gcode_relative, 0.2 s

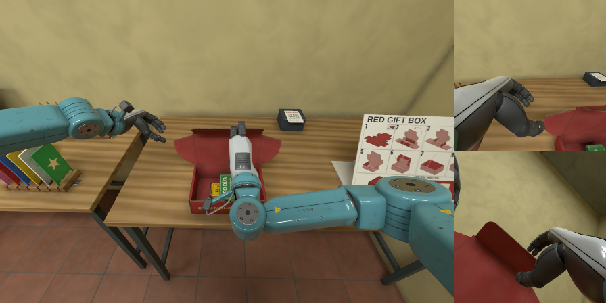R 553 -25 262, 89 0 -45, 45 0 89, 51, tips 15 17 124, 21 84 125, 5 83 124. L 634 210 237, 17 -62 -76, -96 -27 0, 46, tips 15 -17 124, 21 -77 125, 4 -77 126. Base. Head 0 42. Camera 151 0 592, 74 0 -67, 0 -100 0

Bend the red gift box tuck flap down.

T1 G91 G1 X-5.0 Y-21.4 Z6.9 A3.5 B7.1 C1.1 S48.0
T1 M100 (index) 0.0 -2.5 -0.1
T1 M100 (middle) 0.0 -3.1 1.2
T2 G91 G1 X0.0 Y0.0 Z0.0 A0.0 B0.0 C0.0 S45.8
